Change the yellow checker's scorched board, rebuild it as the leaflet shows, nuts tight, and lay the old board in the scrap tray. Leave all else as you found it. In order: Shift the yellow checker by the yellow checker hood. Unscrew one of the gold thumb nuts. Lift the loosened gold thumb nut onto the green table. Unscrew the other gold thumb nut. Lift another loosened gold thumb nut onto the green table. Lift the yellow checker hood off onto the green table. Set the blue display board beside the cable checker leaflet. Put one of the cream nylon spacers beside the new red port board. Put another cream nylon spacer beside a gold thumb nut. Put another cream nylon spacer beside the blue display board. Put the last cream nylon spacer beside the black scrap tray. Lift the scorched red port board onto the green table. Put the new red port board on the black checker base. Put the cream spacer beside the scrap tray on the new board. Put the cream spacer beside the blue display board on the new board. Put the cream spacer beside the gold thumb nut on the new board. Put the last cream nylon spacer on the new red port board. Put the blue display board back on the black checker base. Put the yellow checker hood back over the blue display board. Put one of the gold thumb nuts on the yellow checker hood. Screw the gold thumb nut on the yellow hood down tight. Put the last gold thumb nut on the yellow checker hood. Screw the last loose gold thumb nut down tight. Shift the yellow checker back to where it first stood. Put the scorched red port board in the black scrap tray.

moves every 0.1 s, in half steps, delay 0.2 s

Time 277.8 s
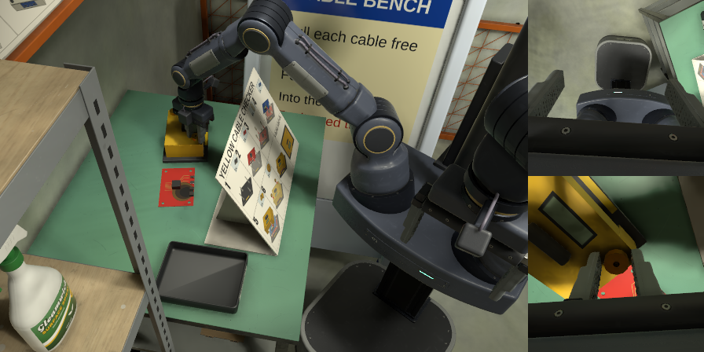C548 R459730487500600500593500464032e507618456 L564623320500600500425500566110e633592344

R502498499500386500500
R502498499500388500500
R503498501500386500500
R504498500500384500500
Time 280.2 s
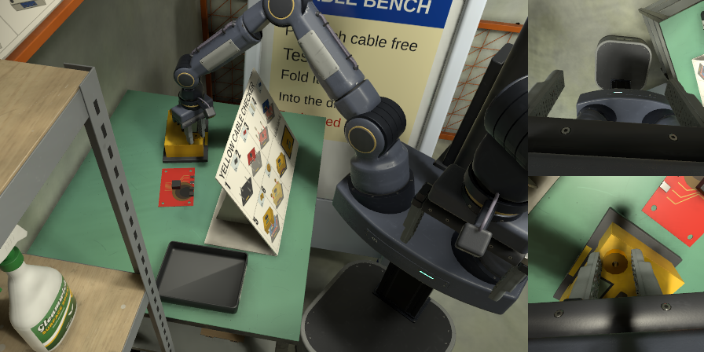C548 R459730487500600500427500431032e519620482 L564623320500600500425500566110e633592344

hold
hold
hold
R502498499500508500500
R502498499500546500500
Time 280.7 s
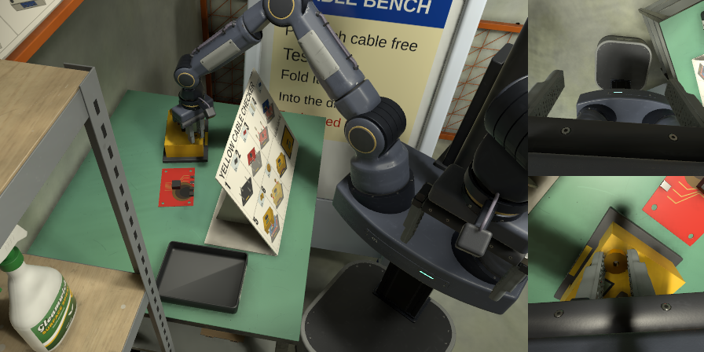C548 R459730487500600500428500431023e519620482 L564623320500600500425500566110e633592344

R502498499500588500500
R502498499500610500500
R502498499500616500500e491494482
R502498499500614500500
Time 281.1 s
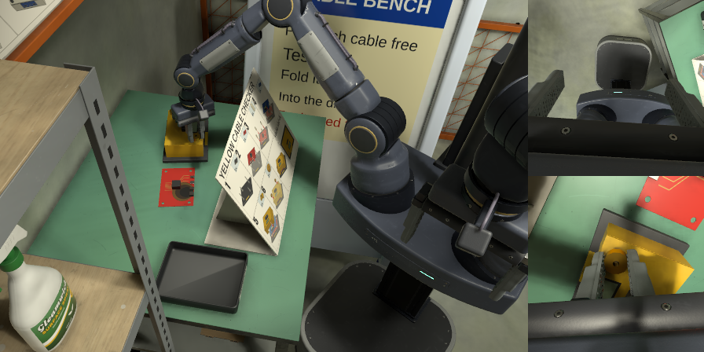C548 R459730487500600500406500467023e517619479 L564623320500600500425500566110e633592344

R502498499500616500500
R502498499500618500500
R502498499500618500500
R502498499500614500500
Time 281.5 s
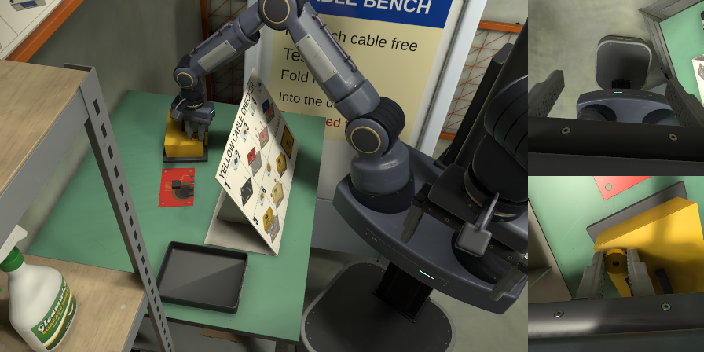C548 R459730487500600500412500548023e515618474 L564623320500600500425500566110e633592344

R502498499500614500500
R502498499500616500500
R502498499500614500500
R502498499500616500500
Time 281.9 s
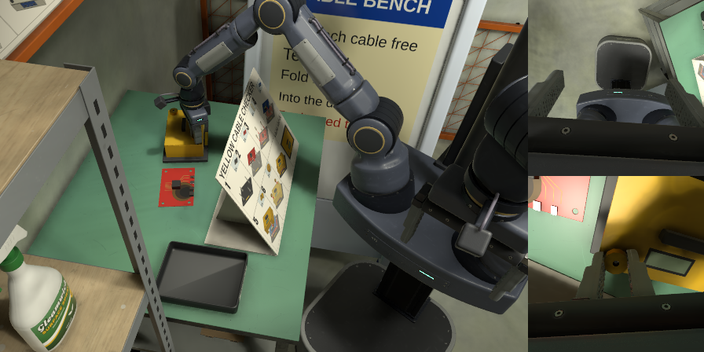C548 R459730487500600500477500597023e513617469 L564623320500600500425500566110e633592344

R502498499500616500500
R502498499500616500500
R503498501500616500500e490502478
R503498501500616500500
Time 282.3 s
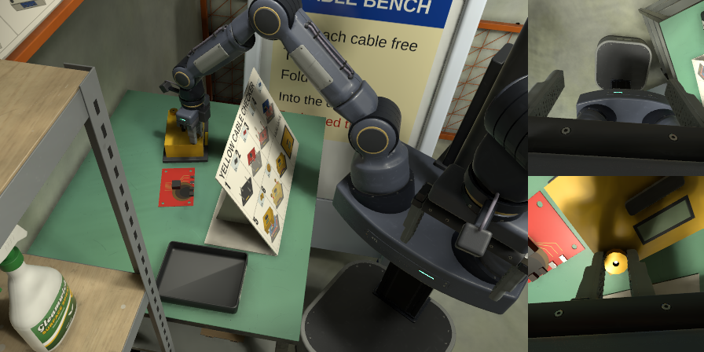C548 R459730487500600500556500583023e510617463 L564623320500600500425500566110e633592344

R503498501500616500500
R503498501500616500500
R503498501500616500500
R503498501500618500500
